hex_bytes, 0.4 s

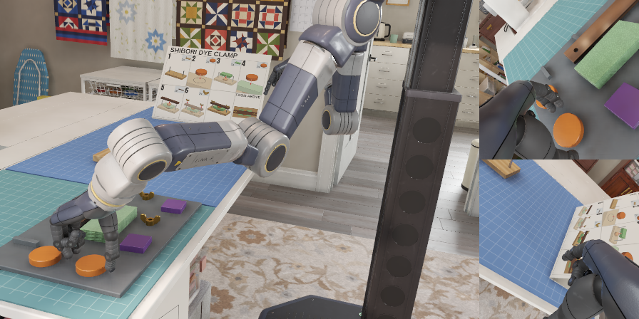R 163 271 1504, 0 100 0, -96 0 28, 72, tips 15 -12 123, 15 105 124, 6 43 75, -9 40 66, -21 39 60. L -217 399 635, 0 100 0, 90 0 -44, 65, tips 15 -7 125, 24 -87 125, 7 -87 125, -10 -40 66, -21 -39 60. Base. Camera 435, 2 32 95, 100 -6 0

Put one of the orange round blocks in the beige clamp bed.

8008008008008008004098008008008008008008008008008008008008008008008007FE861800800800515800800800800800800800800800800800800800800800800800800
